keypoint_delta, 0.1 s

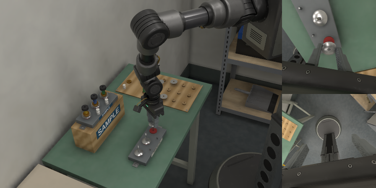R 556 647 1512, 0 100 0, 93 0 37, 110. L -3 1052 1068, 0 100 0, -51 0 86, 36. Base. Camera 1125, -3 64 77, 100 5 0

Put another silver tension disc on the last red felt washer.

R500500500 L500528500502501496497501504 B500500500
